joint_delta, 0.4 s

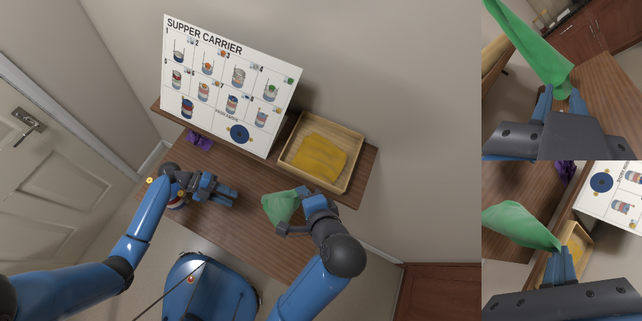R joints 0 9 135 24 -102 56, 526 -125 433, 60 41 -69, 41 58 70, 2. L joints 9 -1 93 72 -90 -135, 461 59 249, 16 -94 -31, -71 11 -70, 31. Torso joints 841. Base. Camera 293 -51 1037, 36 17 -92, 47 -88 2

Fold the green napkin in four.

R500500500500500500501 L491506482492510636500 B500500500
